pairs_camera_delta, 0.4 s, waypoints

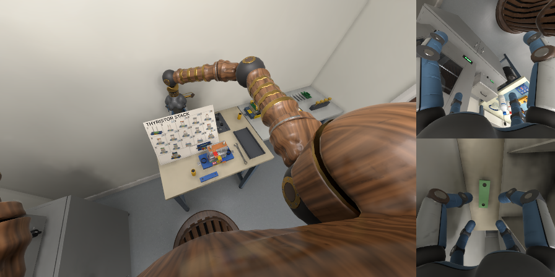R -201 -160 963, -1 56 83, -44 74 -50, 83, tips 0 -52 179, 51 0 178, 0 51 178, -51 0 178. L -522 344 168, 0 57 82, 93 -31 22, 195, tips 0 110 179, 110 0 179, 0 -110 179, -110 0 179. Base. Head -22 55. Camera 849, 0 -57 -82

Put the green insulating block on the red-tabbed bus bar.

R: position x=-1 y=+69 z=+111 rotation rx=+0.5 ry=-0.1 rz=+0.1 grip=+1 thumb thumb_x=+0 thumb_y=-1 thumb_z=+0 index index_x=+0 index_y=+0 index_z=+0 middle middle_x=+0 middle_y=+0 middle_z=+0 ring ring_x=+0 ring_y=+0 ring_z=+0 | L: position x=-1 y=+0 z=+0 | base forward=+0 left=+0 turn_left=+0.0 | head pan=+0.1 tilt=+0.0
